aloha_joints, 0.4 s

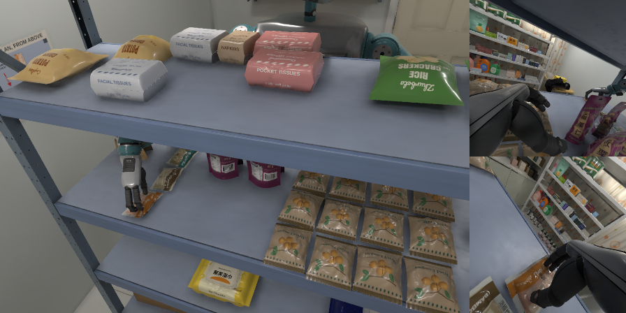R joints 63 31 -35 50 58 -66 -19, 644 -330 1154, 0 1 -100, 93 37 0, 52, tips 15 12 125, 21 79 125, 4 80 125. L joints 9 51 -12 131 65 -46 65, 405 139 1250, 3 -88 -47, -100 -4 0, 70, tips 15 -5 124, 21 -89 125, 4 -89 125. Torso joints 520. Base. Camera 1140 242 1814, -71 -36 -61, -40 91 -8
[0.164, 0.887, -0.214, 2.293, 1.139, -0.799, 1.137, 0.72, 0.015, -0.005, 0.124, 0.021, -0.089, 0.125, 0.004, -0.089, 0.125, 1.097, 0.534, -0.613, 0.881, 1.010, -1.147, -0.339, 0.55, 0.015, 0.012, 0.125, 0.021, 0.079, 0.125, 0.004, 0.080, 0.125, 0.520, 0.000, 0.000, 0.000]

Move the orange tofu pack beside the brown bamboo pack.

[0.164, 0.887, -0.215, 2.294, 1.138, -0.800, 1.138, 0.73, 0.015, -0.004, 0.124, 0.021, -0.089, 0.125, 0.004, -0.090, 0.126, 1.004, 0.645, -0.586, 1.207, 0.929, -1.189, -0.061, 0.73, 0.015, 0.004, 0.124, 0.021, 0.089, 0.125, 0.004, 0.089, 0.125, 0.520, 0.000, 0.000, 0.000]
